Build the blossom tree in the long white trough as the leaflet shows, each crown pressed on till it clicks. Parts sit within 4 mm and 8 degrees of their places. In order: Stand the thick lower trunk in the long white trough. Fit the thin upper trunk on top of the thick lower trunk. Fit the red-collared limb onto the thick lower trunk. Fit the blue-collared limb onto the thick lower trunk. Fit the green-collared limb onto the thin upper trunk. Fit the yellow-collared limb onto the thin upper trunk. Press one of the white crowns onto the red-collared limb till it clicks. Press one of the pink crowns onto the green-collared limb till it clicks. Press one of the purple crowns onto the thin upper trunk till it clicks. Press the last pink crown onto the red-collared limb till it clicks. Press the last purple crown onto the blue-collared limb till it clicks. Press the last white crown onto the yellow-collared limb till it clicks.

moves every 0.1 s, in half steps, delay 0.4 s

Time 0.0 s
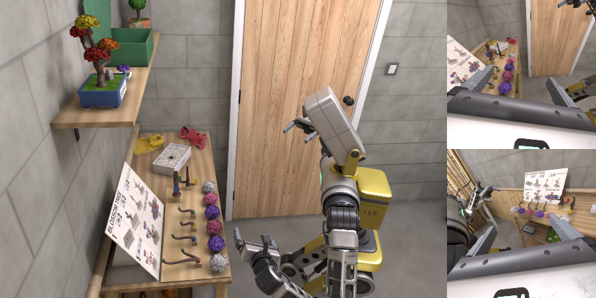C531 R586675567429527435433499574110e674711592 L528702443488519597595531505110e592735387

hold
B500500496
B500500485
B500500470
L500500502 B500500456
R502500501 B500500444
B500500435
B500500429
L498500501 B500500427
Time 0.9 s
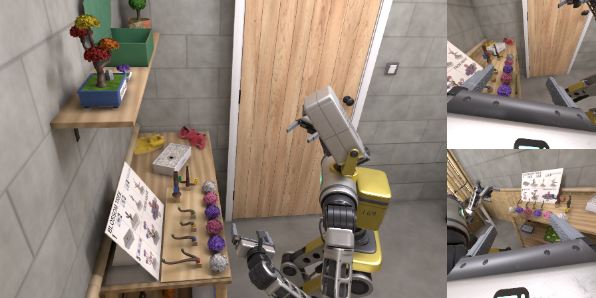C531 R592675570424527441439499579110e682711587 L525702451496519598595531498110e584735389

B500500427
B500500431
B500500438
B500500447
B500500459
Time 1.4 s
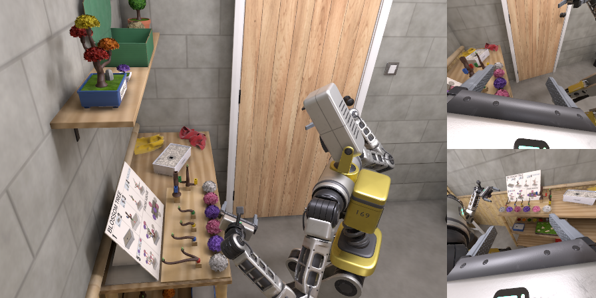C531 R615675576411527463461499592110e706711569 L519702478522519596591531473110e560735403

L502500499 B500500474
R497500500 L500500497 B501500489
B508500498
B523500501
B537500501
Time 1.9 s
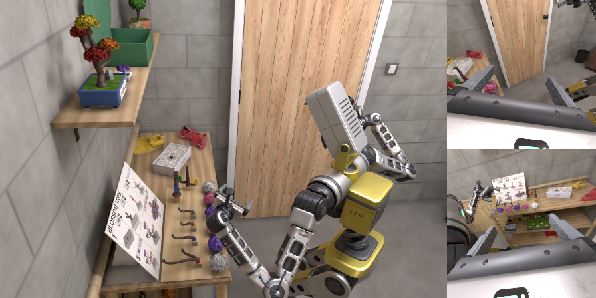C531 R631675576406527479478499598110e719711553 L519702497538519590585531457110e546735416

B544500500
B539500500
B526500500
B509500501
B499500506
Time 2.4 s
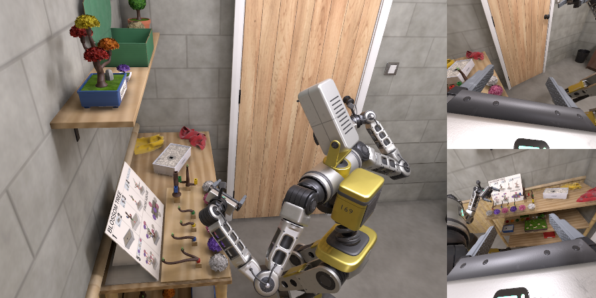C531 R621675586406527480479499598110e710711562 L510702507538519590585531457110e537735425

B497500514
B499500524
B500500533
L500500497 B500500541
R499500498 B501500549
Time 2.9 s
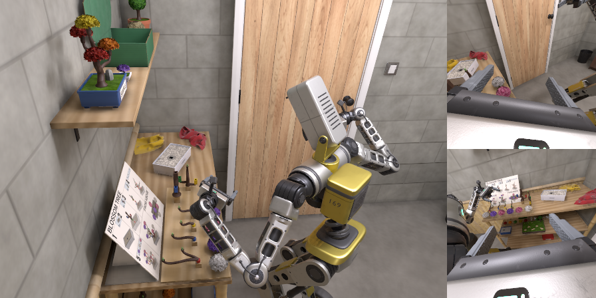C531 R614675590406527477476499597110e704711569 L505702508536519591586531460110e533735428

B501500556
R498500501 B500500562
B500500568
R500500500 B500500573
B500500577
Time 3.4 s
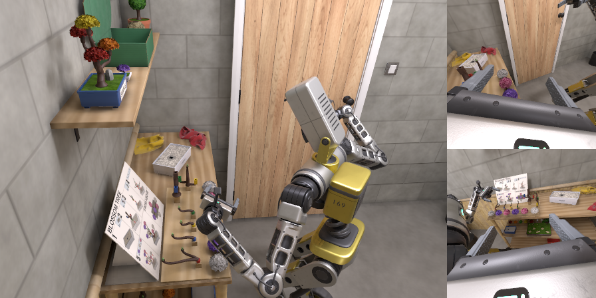C531 R598675589412527461459499591110e692711583 L505702489519519596592531475110e546735417

B500500580
B500500582
L500500500 B500500583
B500500583
B500500582
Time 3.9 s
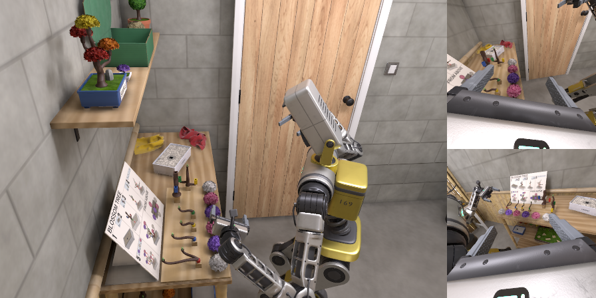C531 R574675582427527438435499576110e666711602 L513702460491519598595531502110e572735403

L500500500 B500500580
B500500577
B500500573
B500500568
B500500563
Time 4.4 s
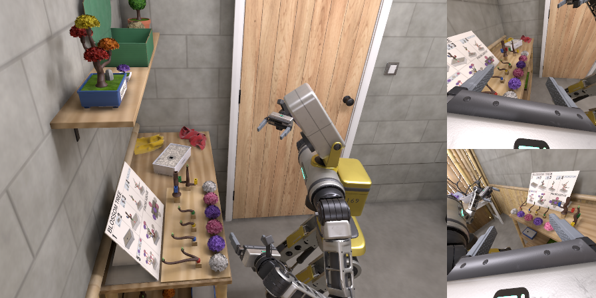C531 R551675567449527418415499553110e633711615 L530702433462519591590531531110e604735396

B500500557
B500500550
B500500542
L499500502 B500500534
B500500525
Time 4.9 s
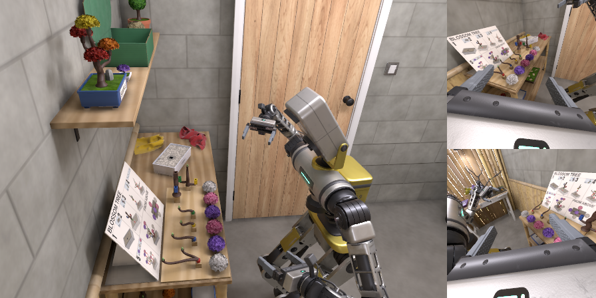C531 R537675551470527409405499531110e604711617 L548702415442519579580531551110e630735397

B500500516
R501500503 L497500501 B500500507
hold
hold
hold
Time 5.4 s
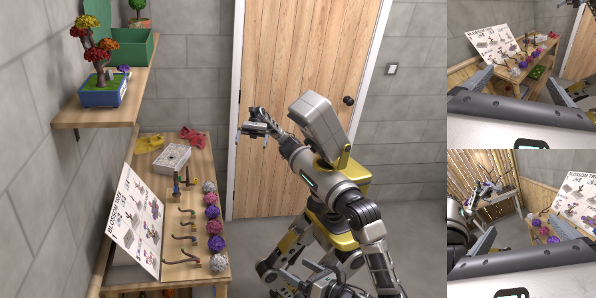C531 R532675544479527406402499522110e591711615 L557702410434519573575531559110e642735400

hold
E487501
E461503
E427506
E394508
E371510
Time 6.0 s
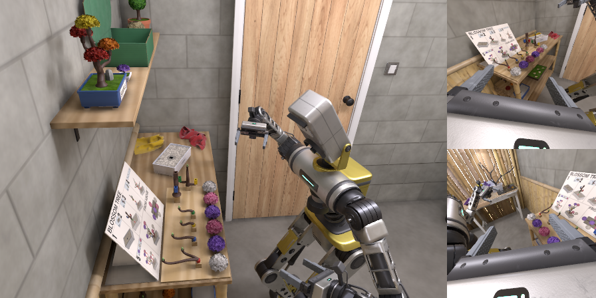C531 R532675544479527406402499522110e591711615 L557702410434519573575531559110e642735400

E362511
E368511
E388509
E421506
hold
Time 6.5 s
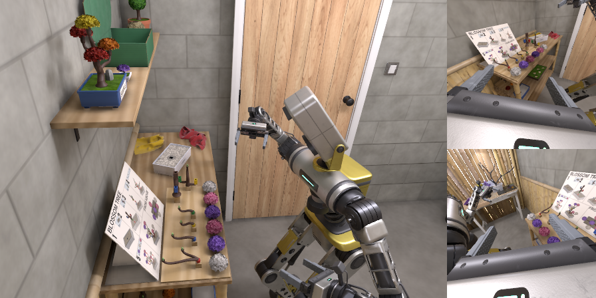C531 R532675544479527406402499522110e591711615 L557702410434519573575531559110e642735400

hold
hold
hold
hold
hold
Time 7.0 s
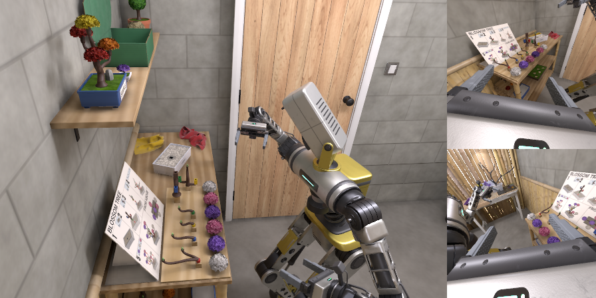C531 R532675544479527406402499522110e591711615 L557702410434519573575531559110e642735400

hold
R480510502502510499500e493506497
R457522502506520499500e492510498
R438532505508528498500e496502500
R426538505510534497500e494498501
R421542505509538495500e492498502
R420542506509538495460e492490507
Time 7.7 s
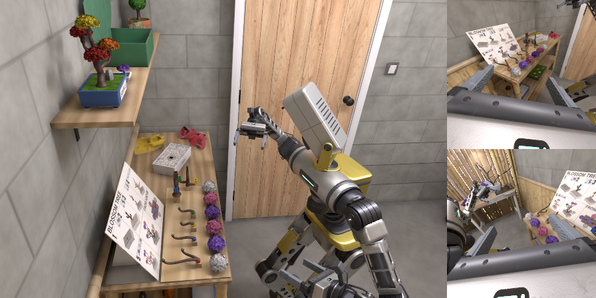C531 R528677544472529408404499529110e590713615 L557702410434519573575531559110e642735400

R421542508509538495460e484488508
R422540510509538495460e477484509
R422540510509538495480e465486507
R422540510508538493500e460480510
R422540510507540491500e454472513
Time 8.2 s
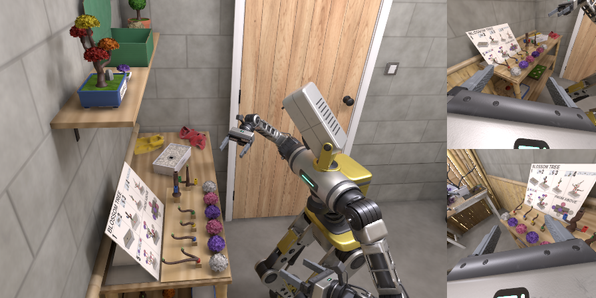C531 R505689546444538426420500561069e587711616 L557702410434519573575531559110e642735400

R424542508507540491500e445474510
R425542510507540491500e437470507
R423540511505538492500e431456506
R423540511504538491500
R426540509504538491500
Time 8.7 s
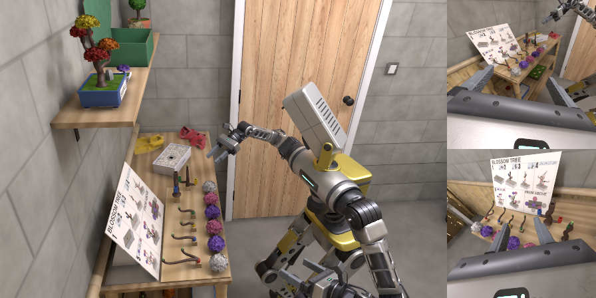C531 R487699548427546449443500582050e576705619 L557702410434519573575531559110e642735400

R429540510504538491500
R433538512504536491500
R447528509500528493500
R465518504500520496500
R485508502501510497500
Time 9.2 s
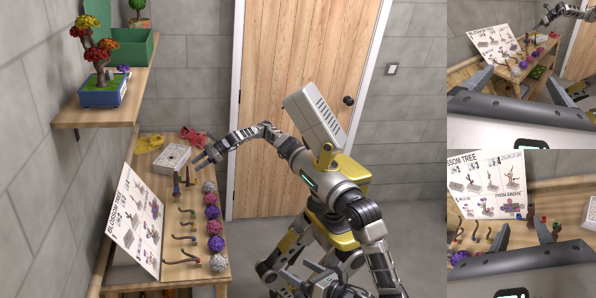C531 R467710551419554478474500597050e556690619 L557702410434519573575531559110e642735400

hold
hold
hold
R500500500
hold
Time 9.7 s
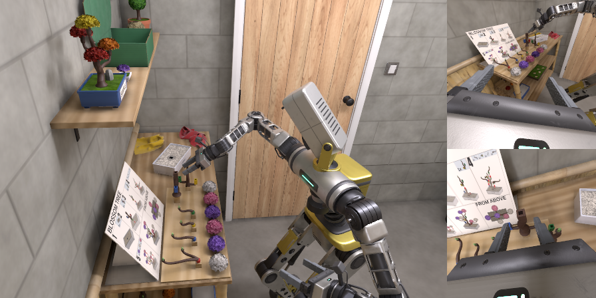C531 R459714552419557491489500599050e546678615 L557702410434519573575531559110e642735400

hold
R483514499
R465526495
R456530493
R457528495
R463526497
R470522497
R485512498
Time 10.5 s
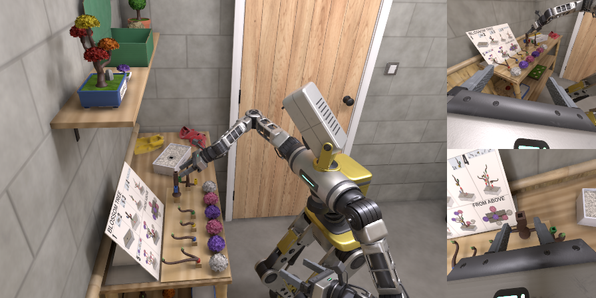C531 R453718551419558491489500599050e541674612 L557702410434519573575531559110e642735400

hold
hold
R500498500500500500460
R500498500500500500460
R500500500500500500460
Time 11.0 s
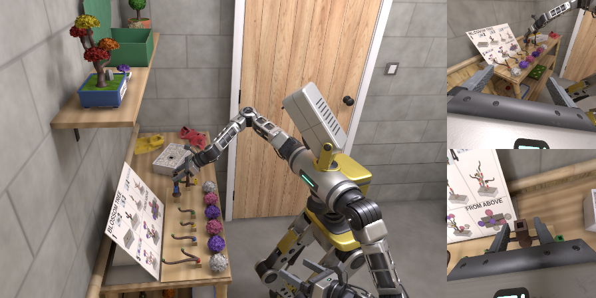C531 R446723551419557491489500599050e535670608 L557702410434519573575531559110e642735400

R500500500500500500480
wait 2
R500480500
R500458500
R500442500
R499440505
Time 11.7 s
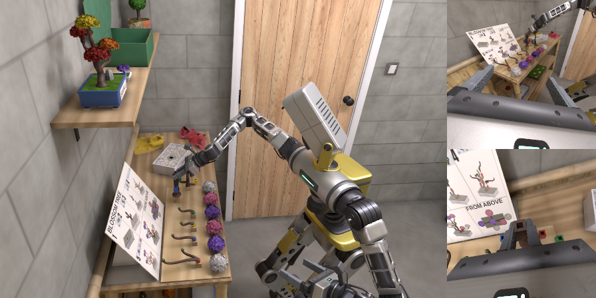C531 R446722551419558491489500599021e536670608 L557702410434519573575531559110e642735400

R493444535500506500500
R486448567500510500500
R482458590500512500500
R478468604500516500500
R475478610500516500500
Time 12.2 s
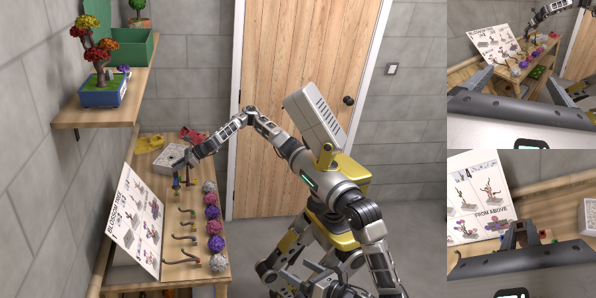C531 R446709554419558493491500600021e539669611 L557702410434519573575531559110e642735400

R476482612500516500500
R476488612501518502500
R476492612501518502500
R477496614500516500500
R477500614500516500500
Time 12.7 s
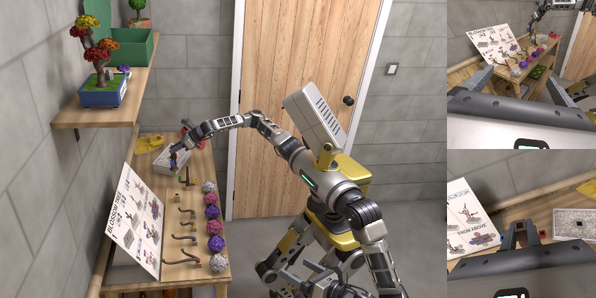C531 R440701584419558504505500600021e546678616 L557702410434519573575531559110e642735400

R476506612500518500500
R477512609501518502500
R479522606501516502500
R482530595500514500500
R488536561
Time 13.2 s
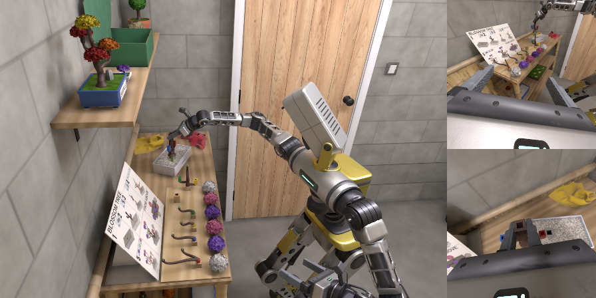C531 R434701611420558515519500598021e548680616 L557702410434519573575531559110e642735400

R495534526500504500500
R500522507
R500508500
hold
hold
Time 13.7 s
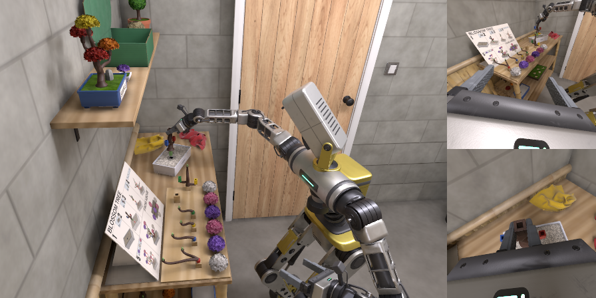C531 R430708631422558523529500596021e545676615 L557702410434519573575531559110e642735400

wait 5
R499502498
R499508498
R502512499
R503512501
R500510500
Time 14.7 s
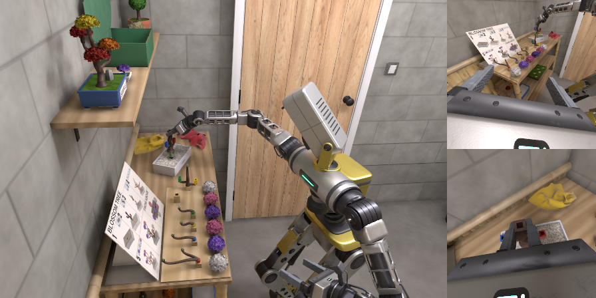C531 R430710631422558523529501596021e545676615 L557702410434519573575531559110e642735400

R500512500
R500510500
R500510500
R500510500
R500510500
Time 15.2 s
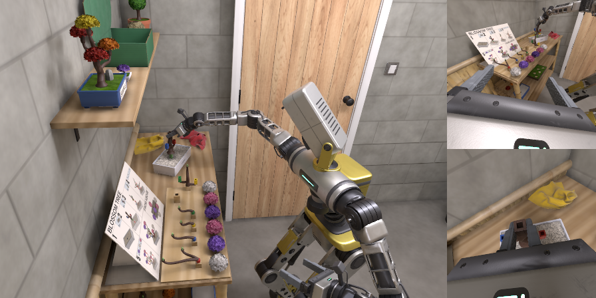C531 R430713631422558523529500596021e545676615 L557702410434519573575531559110e642735400

R500512500
R500512500
R500510500
R499510498
R499510498
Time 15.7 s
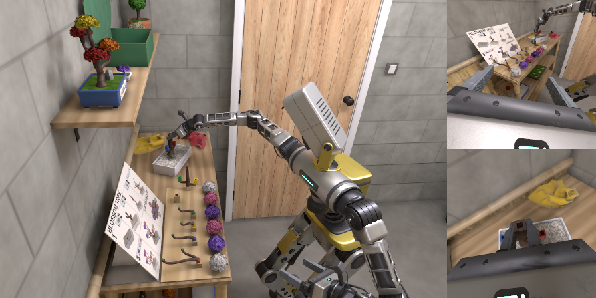C531 R430716631422558523529501596021e545677615 L557702410434519573575531559110e642735400

R500510500
R500510500
R500512500
R500512500
R500510500
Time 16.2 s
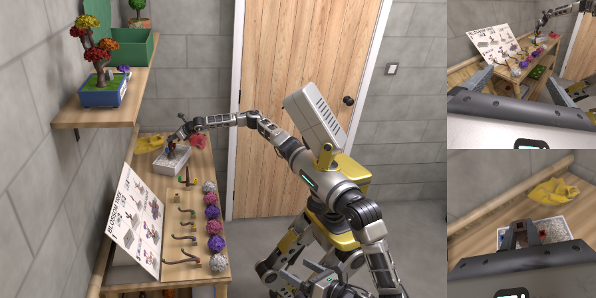C531 R430719631422558524529500596021e544676614 L557702410434519573575531559110e642735400

R500508500
hold
hold
R498502501
hold
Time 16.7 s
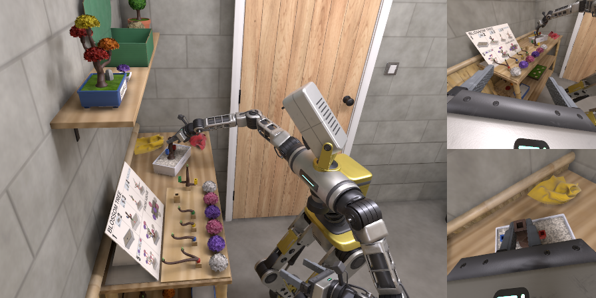C531 R430721631422557524529500596021e544676614 L557702410434519573575531559110e642735400

hold
R500502500
R500500500
hold
hold
hold
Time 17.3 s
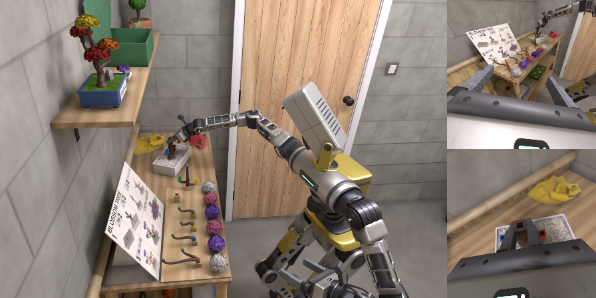C531 R430721631422558523529500596021e544676614 L557702410434519573575531559110e642735400

hold
R500500500500500500524
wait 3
R510496497
R527486491
R544474481
